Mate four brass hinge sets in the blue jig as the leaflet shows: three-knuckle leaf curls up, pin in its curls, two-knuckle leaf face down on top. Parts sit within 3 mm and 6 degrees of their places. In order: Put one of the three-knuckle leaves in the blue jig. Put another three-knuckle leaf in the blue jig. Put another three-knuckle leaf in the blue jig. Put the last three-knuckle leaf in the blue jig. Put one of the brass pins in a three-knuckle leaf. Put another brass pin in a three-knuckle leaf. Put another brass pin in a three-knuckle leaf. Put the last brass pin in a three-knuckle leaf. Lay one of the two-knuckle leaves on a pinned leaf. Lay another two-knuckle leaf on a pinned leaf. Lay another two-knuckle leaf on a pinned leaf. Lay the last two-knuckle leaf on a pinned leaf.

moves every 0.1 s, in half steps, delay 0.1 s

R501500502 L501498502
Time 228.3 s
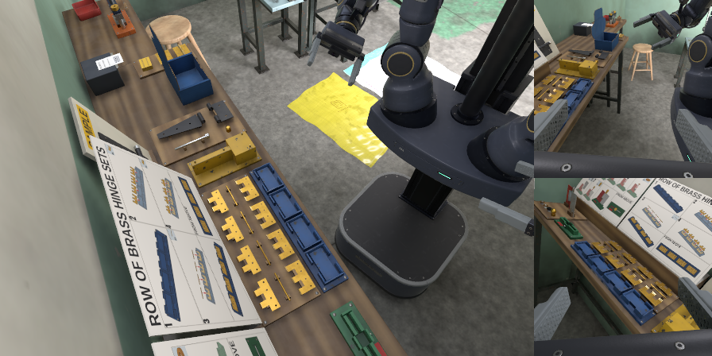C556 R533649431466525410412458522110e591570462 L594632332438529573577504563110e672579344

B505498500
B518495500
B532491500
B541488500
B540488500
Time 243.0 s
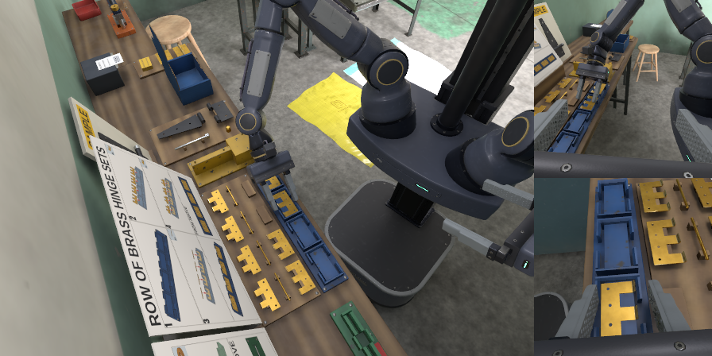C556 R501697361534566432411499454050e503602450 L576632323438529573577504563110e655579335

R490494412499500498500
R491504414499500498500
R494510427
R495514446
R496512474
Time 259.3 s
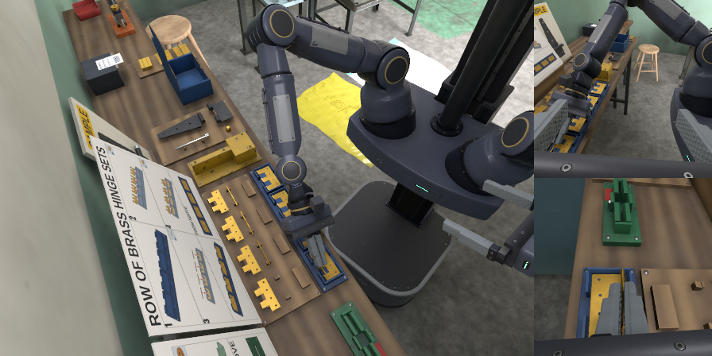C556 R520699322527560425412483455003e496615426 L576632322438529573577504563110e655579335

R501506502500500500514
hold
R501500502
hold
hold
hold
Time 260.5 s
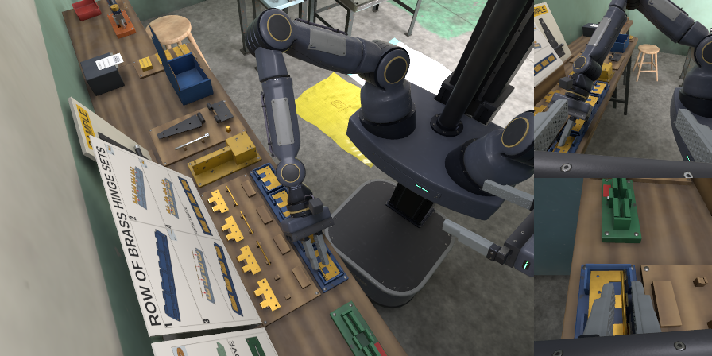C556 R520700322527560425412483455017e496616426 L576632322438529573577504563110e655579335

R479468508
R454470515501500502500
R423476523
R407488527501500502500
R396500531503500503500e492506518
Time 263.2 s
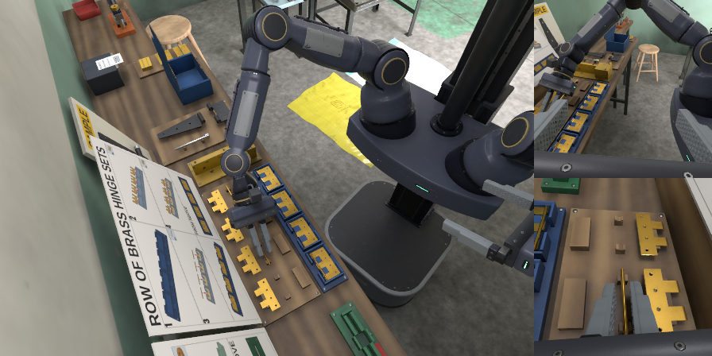C556 R487702331525563426413482455007e494617432 L576632323438529573577504563110e655579335

hold
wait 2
R501486502
R503476503
R516470509
R532470518
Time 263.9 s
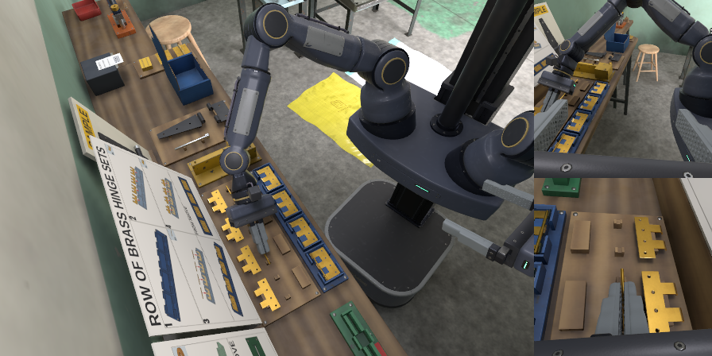C556 R487699332525563426413482455003e496614433 L576632323438529573577504563110e655579335

R549476526
R564484533
R570496538
R568504538
R558510534
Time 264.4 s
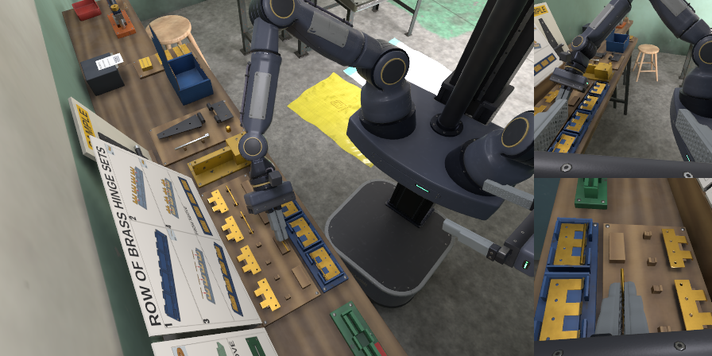C556 R500695338525563426413482455003e498608440 L576632323439529573577504563110e655579335

R541514523
R524514512
R510510505500498500500
hold
hold
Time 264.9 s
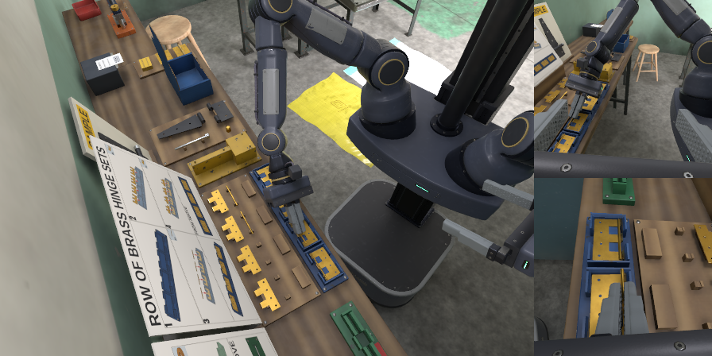C556 R509698343526563426413482454003e497609444 L576632323438529573577504563110e655579335

R501500502
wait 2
R501504502
R501508502499500498500
R501508502
R501504502500502500514
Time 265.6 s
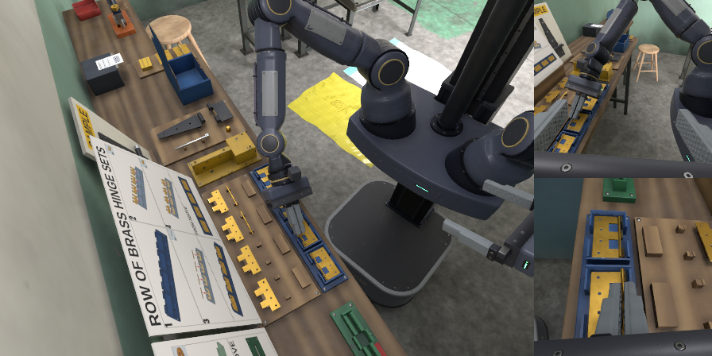C556 R509700343526563427413482454003e497610444 L576632323438529573577504563110e655579335

R501502502
R503500501500500500500
hold
hold
hold
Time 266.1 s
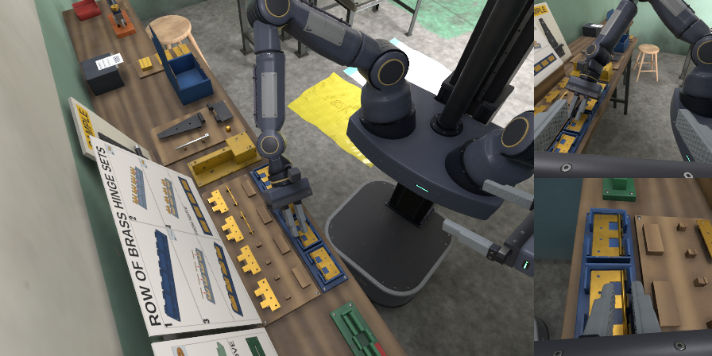C556 R509700343526562426413483454017e496611444 L576632323438529573577504563110e655579335

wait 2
R501488502
R496476501
R479468508
R454468515
R425476522503500501500
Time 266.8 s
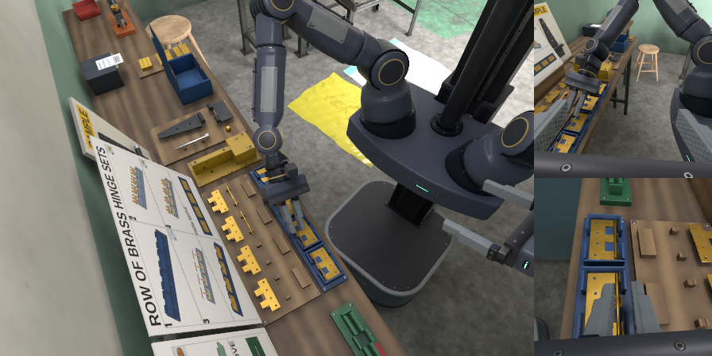C556 R506696344526562426413483454017e498608445 L576632323438529573577504563110e655579335

R406488527
R400500529503502501500
R398510530
R417516525501502502500
R441518518501500502500
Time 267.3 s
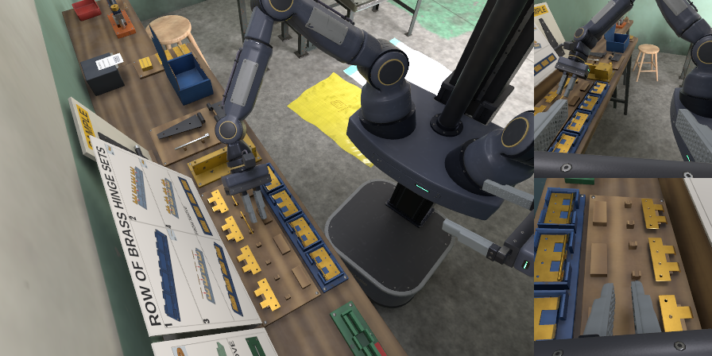C556 R480695351525564427412483455017e498609446 L576632323438529573577504563110e655579335

R469514509
R491510504501500502500
hold
hold
hold
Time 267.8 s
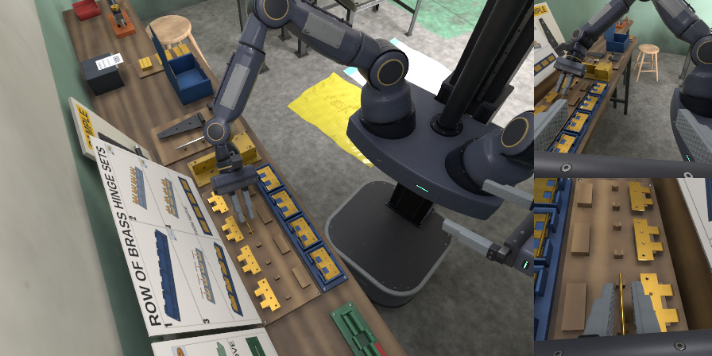C556 R476698353524565428413482455017e496611445 L576632323438529573577504563110e655579335

hold
hold
hold
R502498499
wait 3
R503508503
R503516503
R501518502
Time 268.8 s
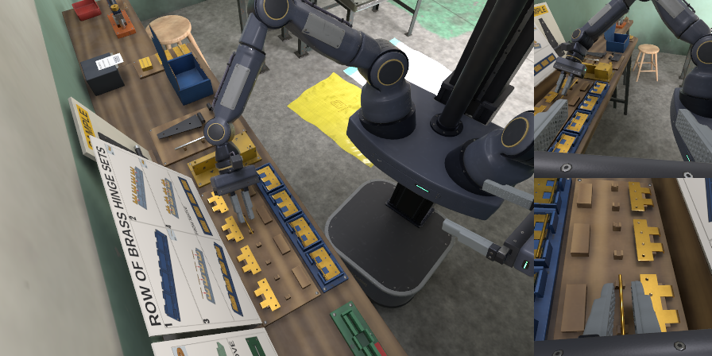C556 R476699353524565428413482455017e496611445 L576632323438529573577504563110e655579335

R501512502
R501508502
hold
R503500501
R503498501500500500484
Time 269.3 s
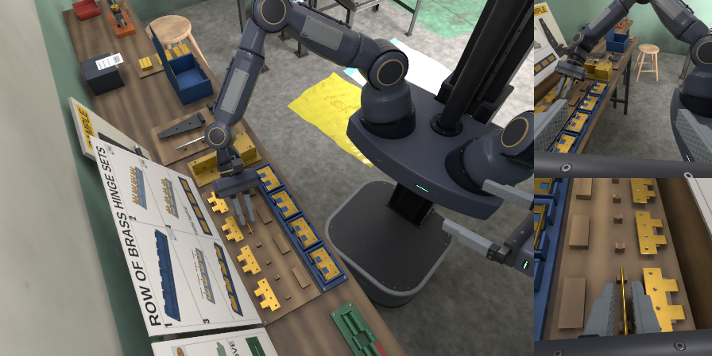C556 R476702353524565428413482455017e495613445 L576632323438529573577504563110e655579335

hold
hold
hold
hold
hold
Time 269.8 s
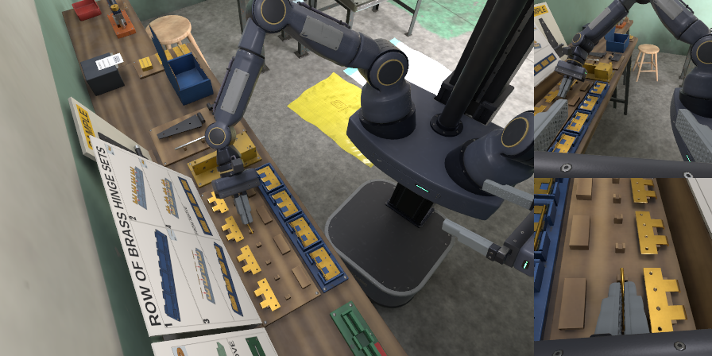C556 R476702353524565428412483455003e495613445 L576632323438529573577504563110e655579335

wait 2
R501488502
R503476503
R516470509
R532470516
R549474526
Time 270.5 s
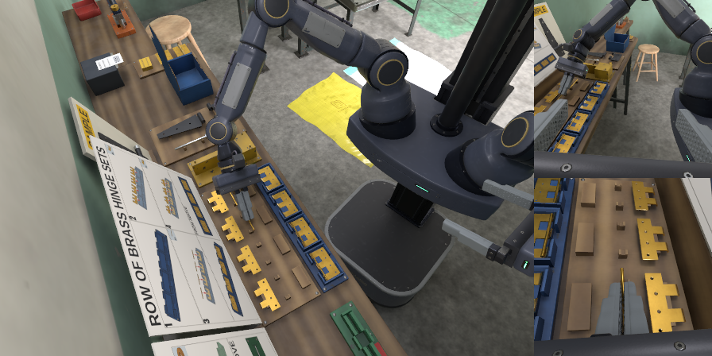C556 R478698354524565428412482455003e497610446 L576632323438529573577504563110e655579335

R564484533e521470539
R572496539
R570504538
R556510530
R541514523
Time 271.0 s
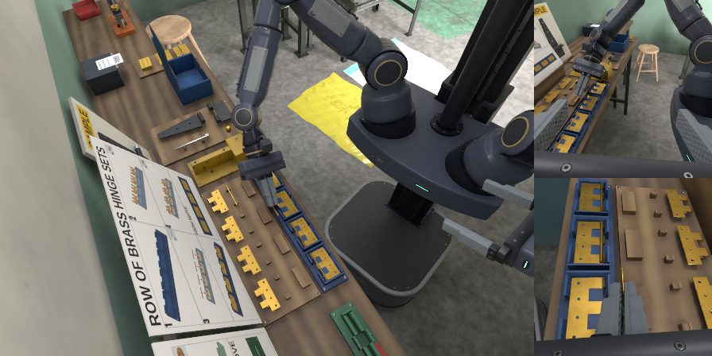C556 R494696362524565428412482455003e502603455 L576632323439529573577504563110e655579335

R522512513
R508510505
hold
hold
hold
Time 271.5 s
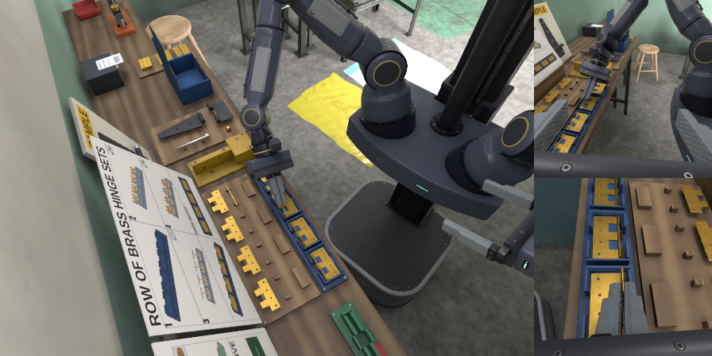C556 R498699364524565428413482455003e502604458 L576632323438529573577504563110e655579335

R501504502
R500508500
R500508500
R503504501500502500514
R503502501
R503500501500500500500
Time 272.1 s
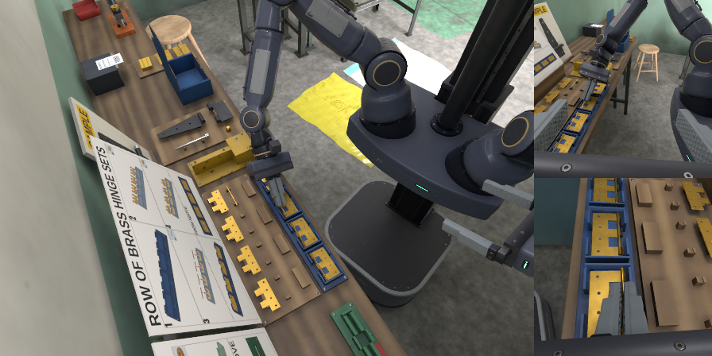C556 R498700364524565428412483456003e501605458 L576632323438529573577504563110e655579335

hold
R501498502
hold
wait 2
R501488502
R498476501
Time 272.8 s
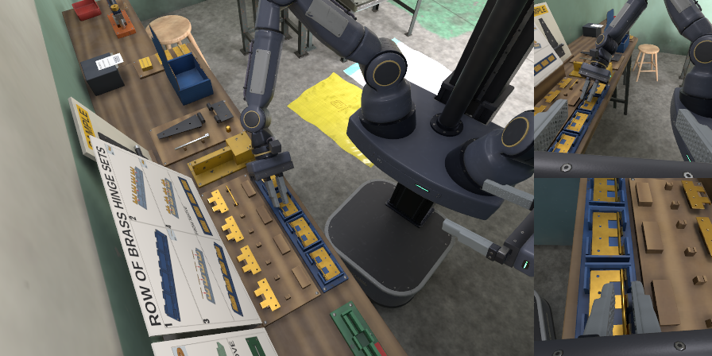C556 R498700364524565428412483455017e501605458 L576632323438529573577504563110e655579335

R479468506503500501500
R456470514505500502500
R425478522508502505500
R407490527511502507500
R397500528511502507500
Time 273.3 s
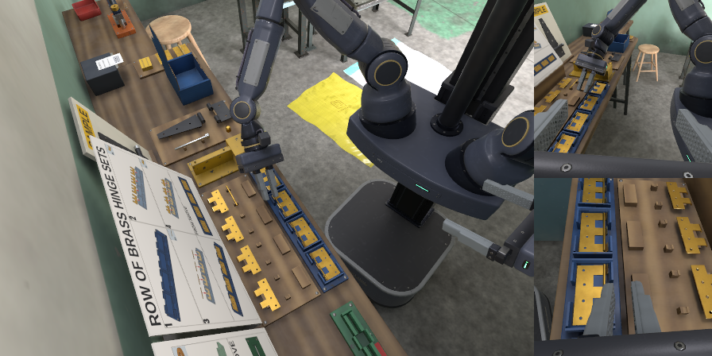C556 R489694367523568430412483455017e505600456 L576632323438529573577504563110e655579335

R400510529511502507500
R419518524508502505500
R441518518508502503500
R468516510505500502500
R489510504
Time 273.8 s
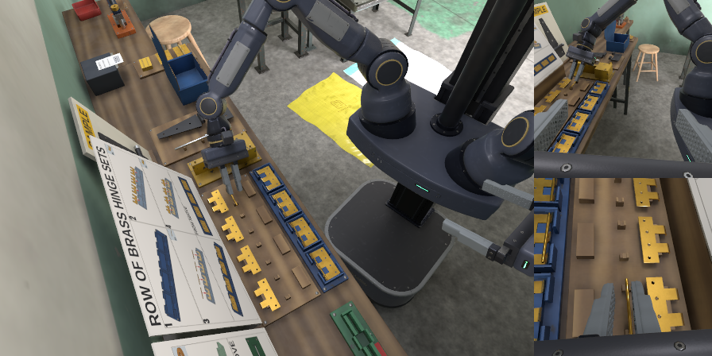C556 R465697374518575436412483455017e501605451 L576632323438529573577504563110e655579335

Re496508506
hold
hold
hold
R502506499
